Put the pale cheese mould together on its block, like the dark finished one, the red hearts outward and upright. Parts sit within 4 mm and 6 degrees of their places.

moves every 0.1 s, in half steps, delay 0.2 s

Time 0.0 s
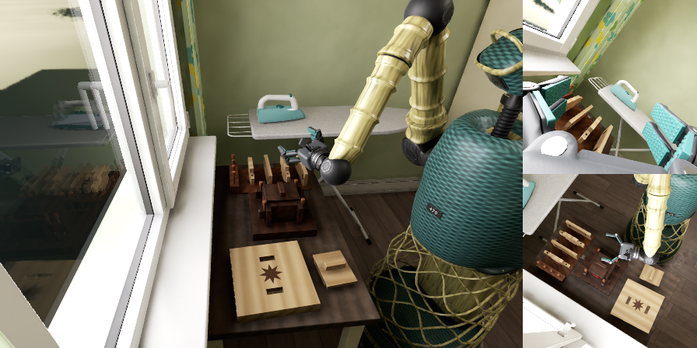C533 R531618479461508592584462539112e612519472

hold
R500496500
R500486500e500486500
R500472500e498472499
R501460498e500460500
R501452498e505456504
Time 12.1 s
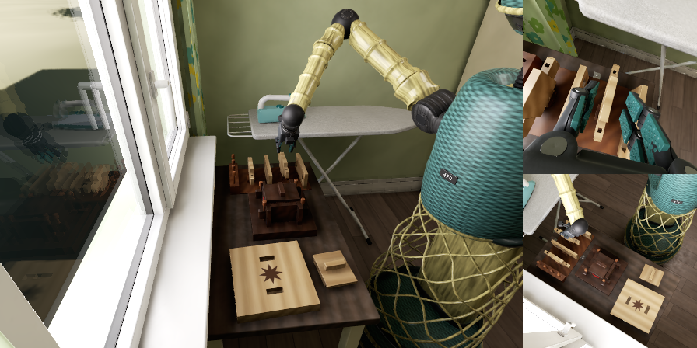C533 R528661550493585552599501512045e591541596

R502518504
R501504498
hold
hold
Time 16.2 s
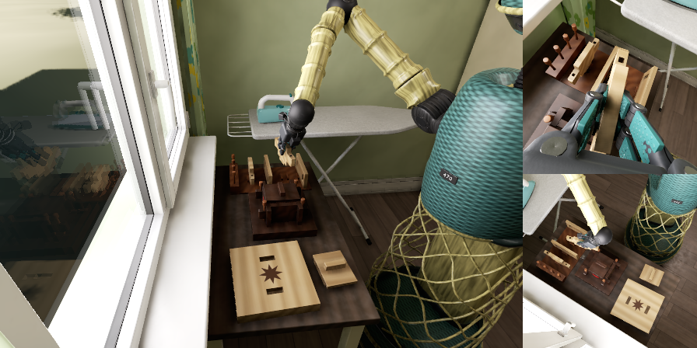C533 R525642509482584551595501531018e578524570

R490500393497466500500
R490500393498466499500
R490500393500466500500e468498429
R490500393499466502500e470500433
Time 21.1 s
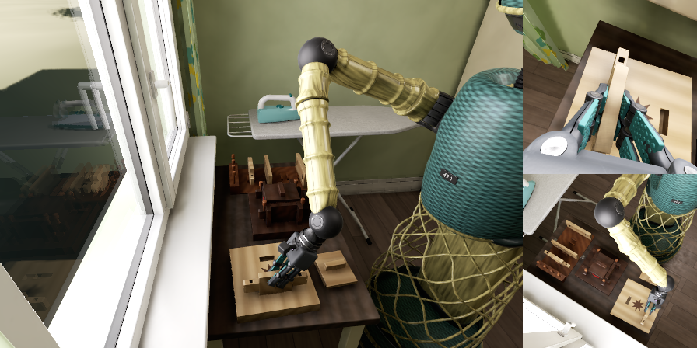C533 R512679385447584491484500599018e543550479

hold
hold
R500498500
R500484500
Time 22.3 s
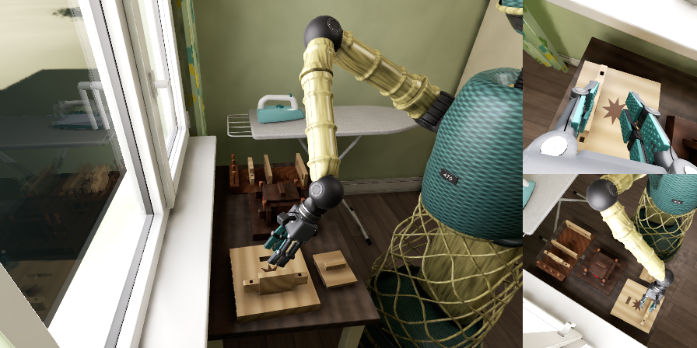C533 R510659394447584491484501599045e548537491

R484494605503524500500
R485496606503530500500
R485496606503536500500
R484496605502540501500
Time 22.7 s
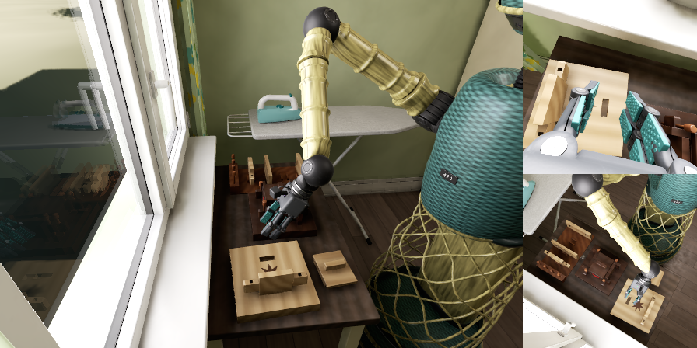C533 R507656418446584499498500600045e549533509

R484496605502542501500
R485496606500540500500
R487496608501540498500
R484496608503542500500
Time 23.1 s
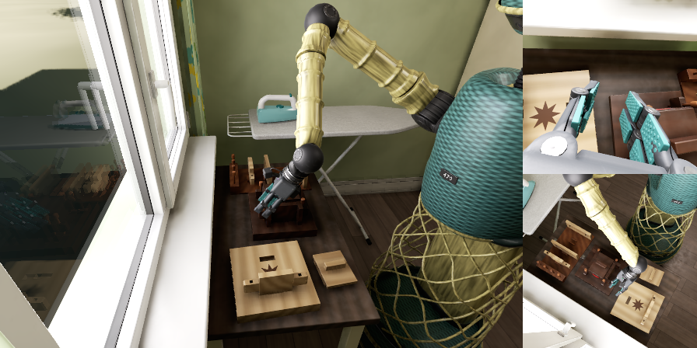C533 R503655441448584514527501596045e552531523

R484496605502542501500
R485496606502540501500
R485496606503540500500
R485496606503542500500
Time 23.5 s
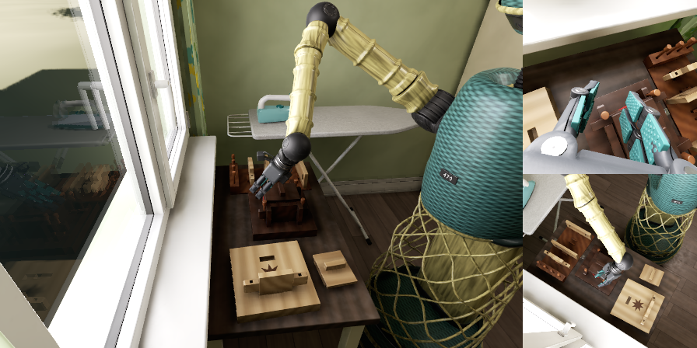C533 R500655465454584529555501584045e555531536

R485496606503542500500
R485494606502540501500
R485494606502540501500
R485496606503542500500
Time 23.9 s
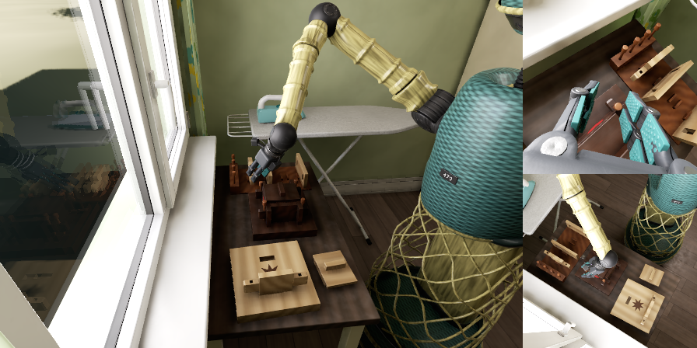C533 R497654489465584541577501563045e559532549

R482496607503542500500
R484496605502540501500
R484498605502538501500
R485508604503534500500
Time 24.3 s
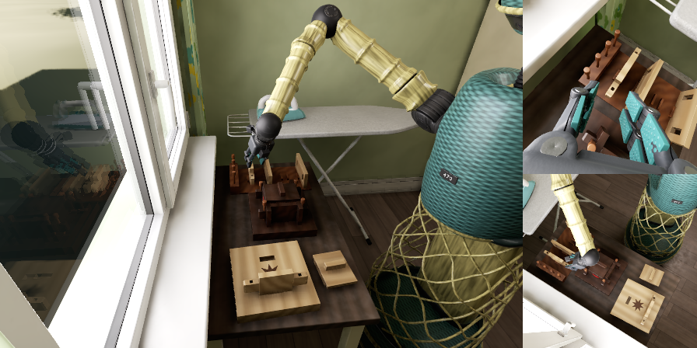C533 R494653512480584550593501537045e564535561

R486522599503530500500
R486542582502522501500e500536533
R490560560502514501500e490540520
R496558535
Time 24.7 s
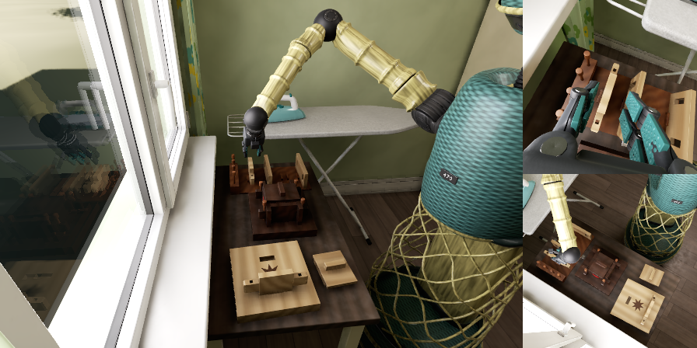C533 R491657535492584553599501514045e567539571

R499542512
R500520500502500501500
R501504498
R501500498
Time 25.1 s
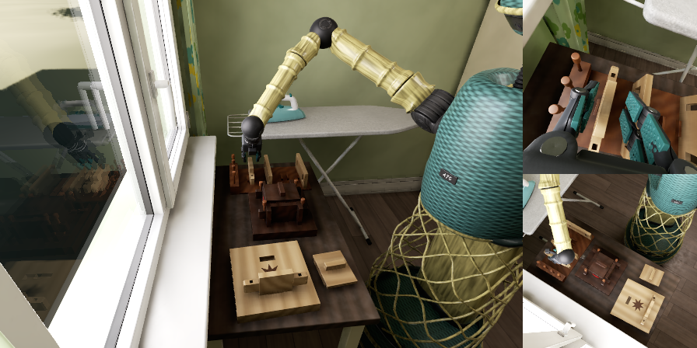C533 R490668541494584554600500509045e565546574

hold
R501502498
R501514498
R501532498
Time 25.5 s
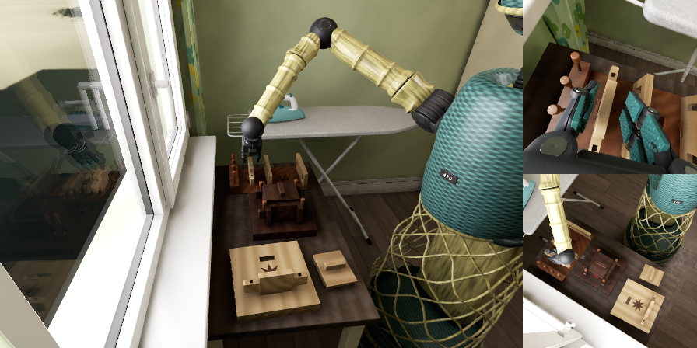C533 R490668541494584554600501509045e564546573

R498550499498500499500
R498558499
R500548500
R503530500
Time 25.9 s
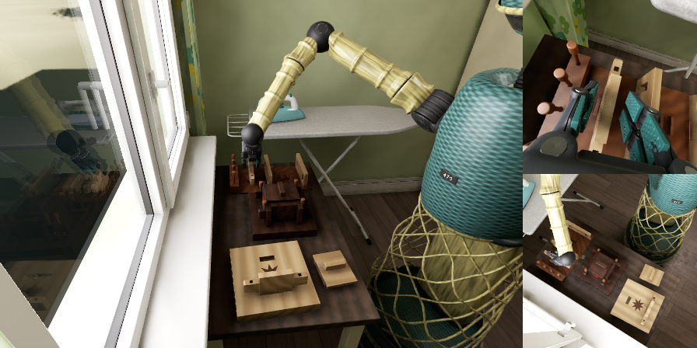C533 R490677541495584554600500509045e562549571

R503514500
R501502498
hold
hold
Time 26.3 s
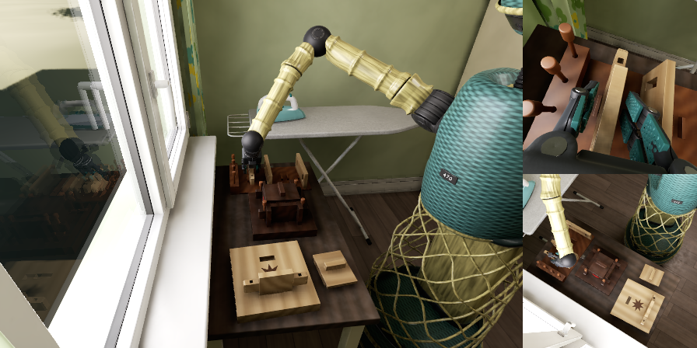C533 R490683541495584554600500509045e559553570

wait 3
R501498498
hold
hold
R501498498500500500460
R501498498500500500460
R501500498500500500460
R500500500500500500471
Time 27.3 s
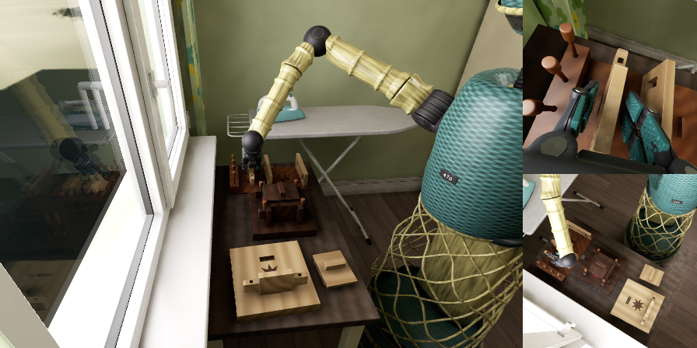C533 R490683541495584554600500509044e559553570

hold
hold
R501490498
R501476498
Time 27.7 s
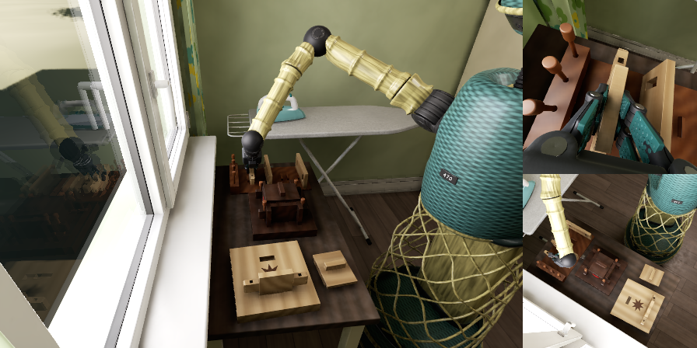C533 R490683541495584554600500509018e559553570

R501450498
R501426498
R501408496502500501500
R503398490
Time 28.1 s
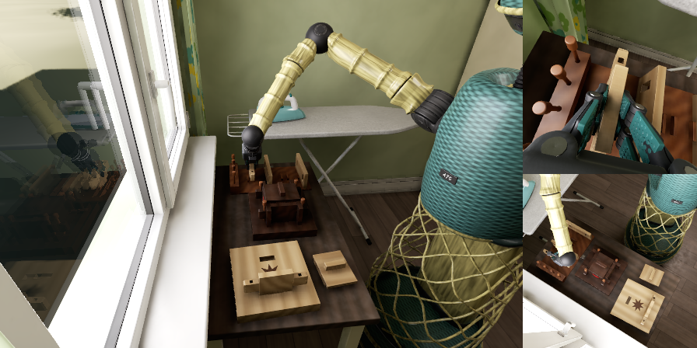C533 R490675541494584554600500510018e561550571

R504400471501496498500
R508412446501488498500
R510434423503480500500e506462475
R514460405500474500500
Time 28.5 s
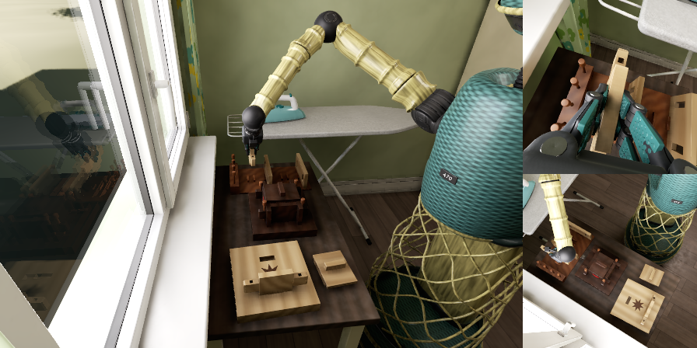C533 R491654537493584553599501512018e568541574

R514480395500468500500
R515492394500462500500
R515498394500458500500
R516500392498458499500
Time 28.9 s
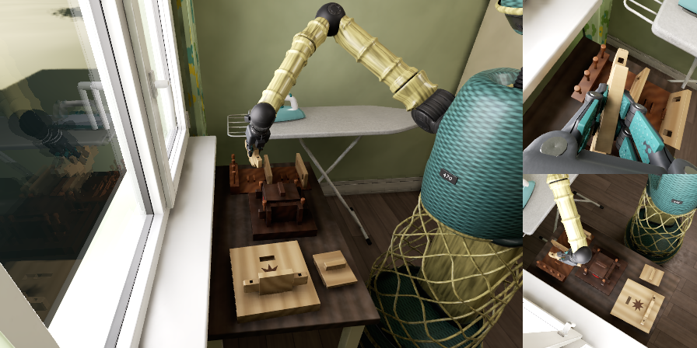C533 R493647516481584551594501534018e568533566

R513500392498458499500
R513500392498458499500
R514500391497458500500
R516498392499458502500
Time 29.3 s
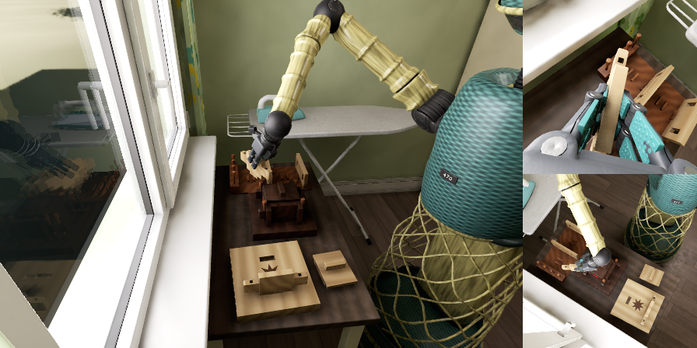C533 R496647492467584543579500562018e564529554

R514498391500458500500e483496452
R514500391498458499500
R513500392498458499500
R513500392497456500500
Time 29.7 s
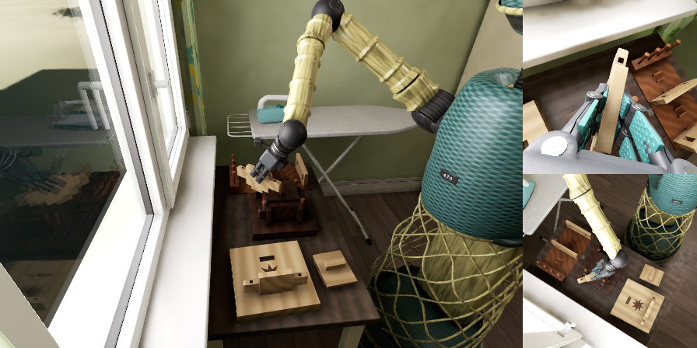C533 R500647468455584531556499583018e560527542

R514500391497456500500
R514500391500458500500
R514506391500458500500
R515516394497458500500
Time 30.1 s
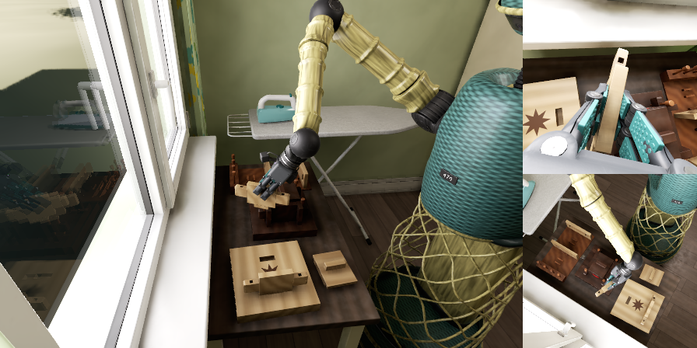C533 R503647444448584515526499596018e557527531

R514534405497460500500
R513558420497466500500
R507580440498472499500
R502592467498480499500
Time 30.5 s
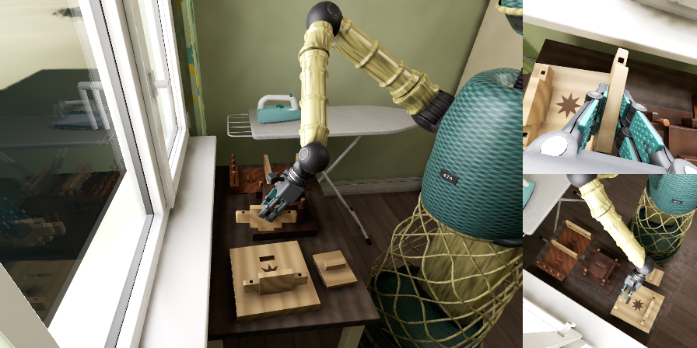C533 R506652422446584499497499600018e552530518

R501584488497488500500
R501562498
R502536501
hold
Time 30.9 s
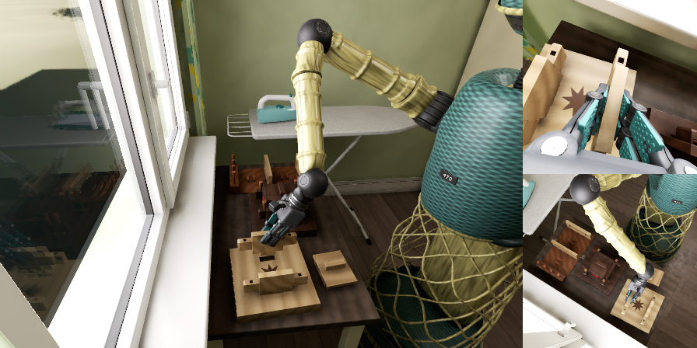C533 R506671416446584492484500599018e545541510

hold
hold
hold
R500500500
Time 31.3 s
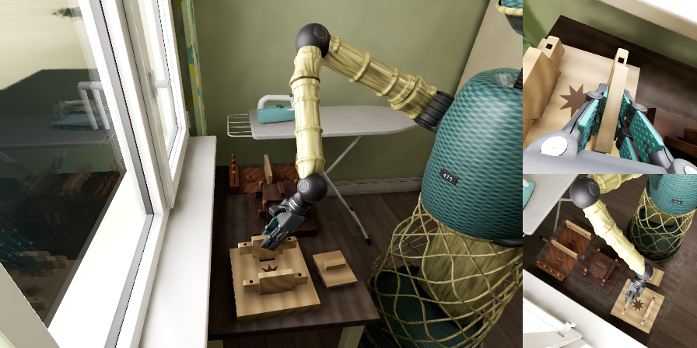C533 R506674416446584491484500599018e543544509

hold
R499500502
hold
R500500500
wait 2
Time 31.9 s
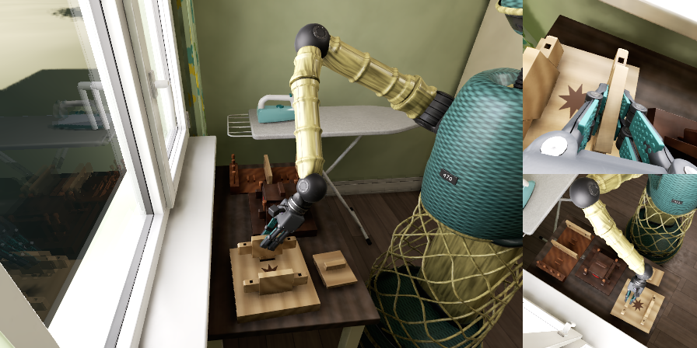C533 R506674416446584491484500599018e543544509

R503502500502500501500
R503506500504500501500
R503508500
R501506498
R501508498
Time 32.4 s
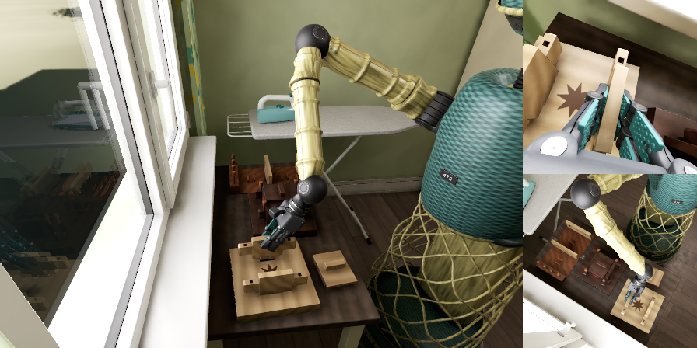C533 R506675416446584493484498599018e543545508

R500508500
R500510500
R501510498
R501510498
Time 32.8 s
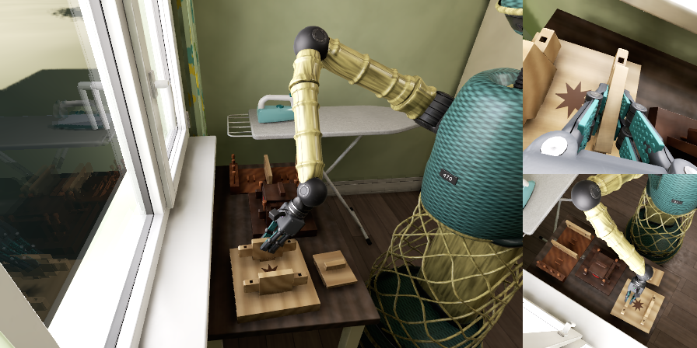C533 R506677416446584493484498599018e542546507

R502510501
hold
hold
hold
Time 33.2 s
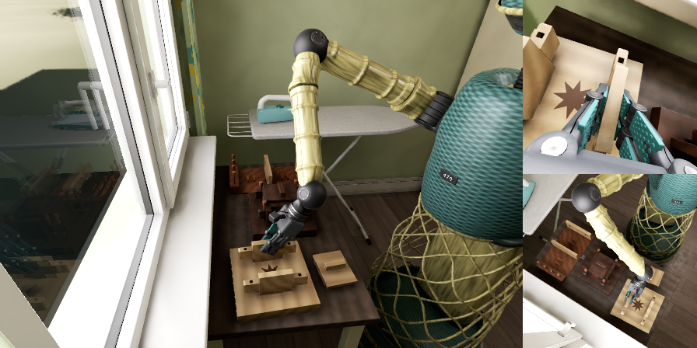C533 R506679416446584493484498599018e542548506

R501502498500500500527
hold
hold
hold
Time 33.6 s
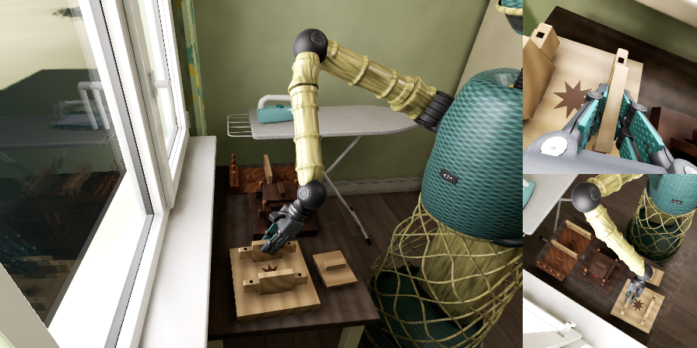C533 R507679416446584493484498599021e542548507

hold
hold
R500492500
R500476500
R500452500
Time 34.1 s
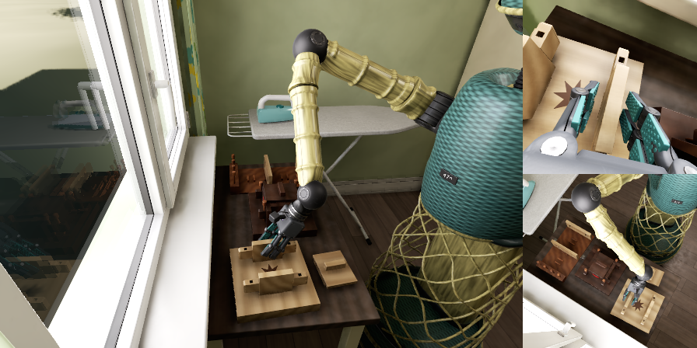C533 R507680416446584493484498599045e542548506

R500428500
R500416513
R501414536
R499428562
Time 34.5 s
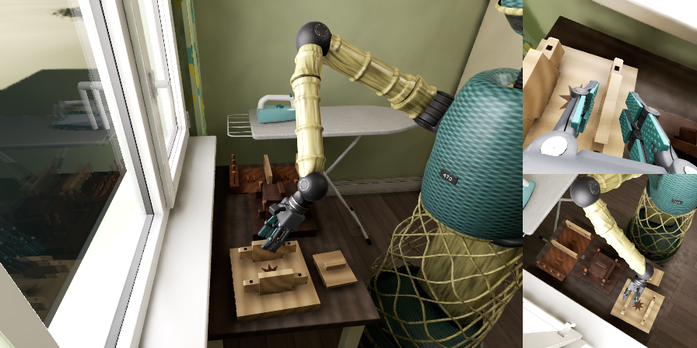C533 R506670416446584493484498599045e545541509

R499452584500504500500
R501476598500512500500
R501492606500522500500
R500500607502532501500
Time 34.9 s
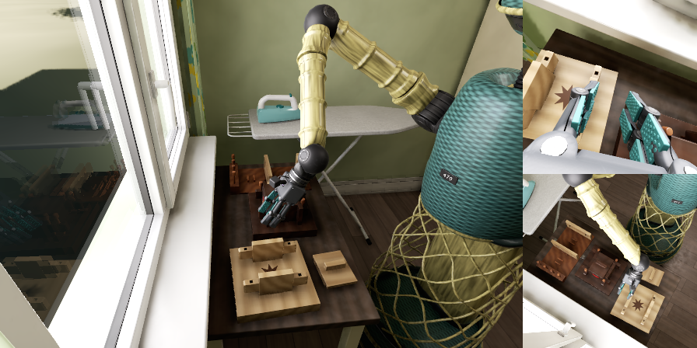C533 R507654429446584493485499599045e552532526

R500504610503542500500
R501502608503548500500
R503504610502548501500
R502504611502548501500
